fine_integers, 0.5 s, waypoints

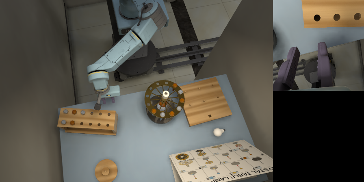R 661 -247 982, 33 -3 -95, -10 -100 0, 31. Base. Camera 996 -148 1947, -35 6 -94, 21 98 -2
66127,-24741,98186,30767,-1509,5170,3111,0,0,0

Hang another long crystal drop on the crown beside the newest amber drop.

66277,-39522,93456,30591,-2661,4773,3111,-3,3,2
